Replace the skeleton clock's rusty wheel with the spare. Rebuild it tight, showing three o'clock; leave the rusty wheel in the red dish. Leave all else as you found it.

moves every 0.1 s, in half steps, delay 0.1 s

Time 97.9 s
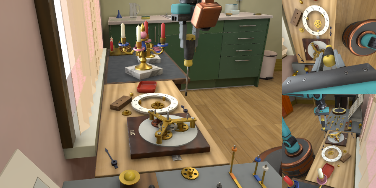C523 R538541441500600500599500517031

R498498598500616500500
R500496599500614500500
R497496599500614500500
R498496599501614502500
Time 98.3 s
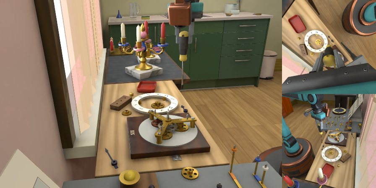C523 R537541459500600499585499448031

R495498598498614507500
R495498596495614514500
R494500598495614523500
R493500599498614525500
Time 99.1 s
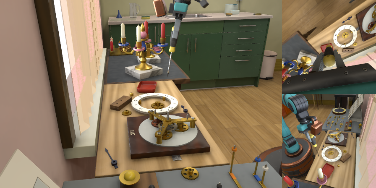C523 R535542493481598506468500405031

R498550586519610517500
R500568570520606515500
R504580551522600511500
R507584535525594508500
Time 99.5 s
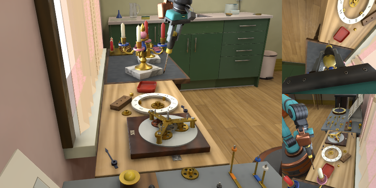C523 R534552511484594531411500455031

R508572516520576504500
R505558503512556501500
R504542482500532500500
R502534462490514500500
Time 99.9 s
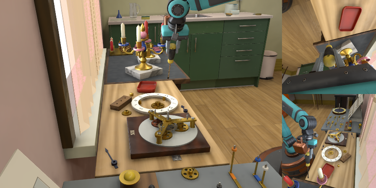C523 R535564514498589545400500496031

R502538442482504500500
R501552430474500498507
R501566424470500499500
R498578424466500501500
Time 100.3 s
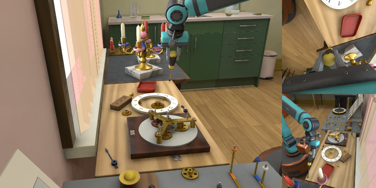C523 R535572504500593536400499502032

R498586430466500501500
R500588436466500501500
R500590446468498501500
R501590458470498501500
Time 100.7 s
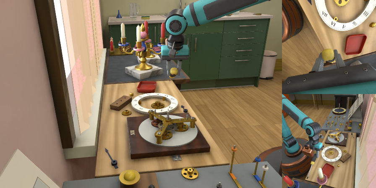C523 R535587493500598517400500503032

R501582470474498501500
R502570480476500501500
R502544488
R502522494
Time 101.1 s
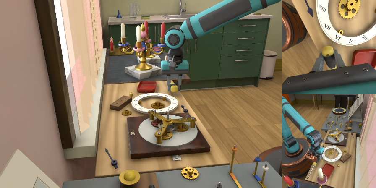C523 R535602487500600502400500502032

hold
R502500498498500500500
hold
R502500498498500500514
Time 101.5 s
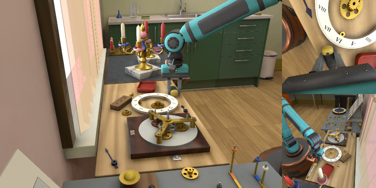C523 R535603487500600501400500502032

hold
hold
hold
hold
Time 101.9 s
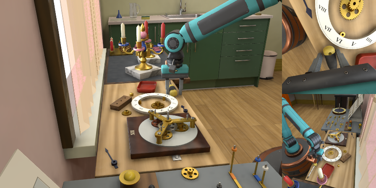C523 R535604487500600500400500502046

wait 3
R500498498
hold
hold
R502498498
hold
hold
R500486498
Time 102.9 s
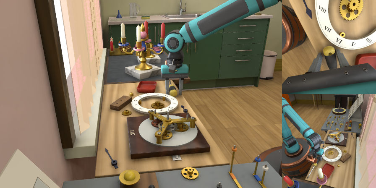C523 R535604487500600500400500502046

R500476500
R502464500
R502456498500502500500
R498442492500514500500
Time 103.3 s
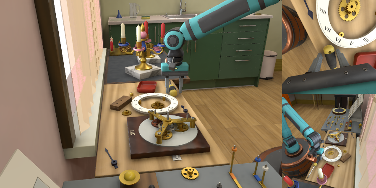C523 R535600487500600500400500502046

R494430482500526500460
R482428457500540500460
R471434430500548500460
R461456405500556500480
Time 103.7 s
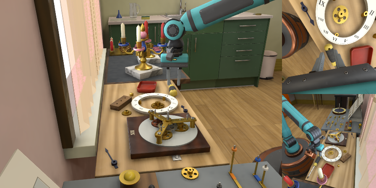C523 R533588482500600500402500520009

R455474392500558500500
R453490385498558501500
R450496384498556501500
R452498385498558501500
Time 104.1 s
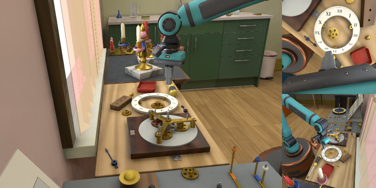C523 R524584463500600500415500553000

R450498384500558500500
R452498384498558501500
R451500385497556500500
R455502395497552500500
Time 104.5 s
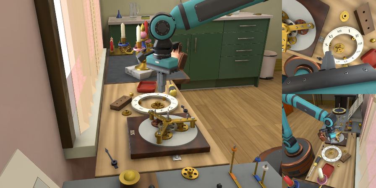C523 R516584445500600501436499577000

R459506405498548499500
R470514425500538500500
R478522445499530502500
R489528469
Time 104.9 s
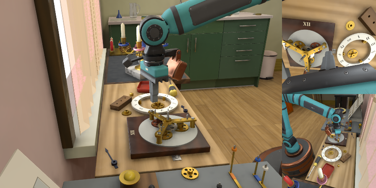C523 R508585426500600501464499593000

R496528488497508501500
R500524500
R501518503
R502510501
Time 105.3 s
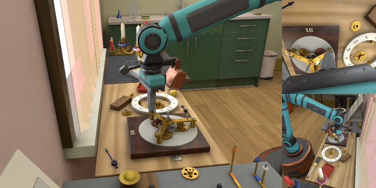C523 R507590423500600500469500595000

hold
hold
R502510501500454500500
R502510501500408500500
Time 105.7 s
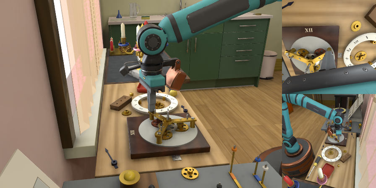C523 R507590423499600500464500593000

R502510501500374500500
R502510501500368500500
R501510501500366500500
R501510502500366500500
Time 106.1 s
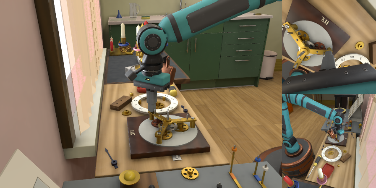C523 R507590423500600499413500549000

R500510500501366502500
R500510500500366502500
R498510500500366502500
R498510500500366500500
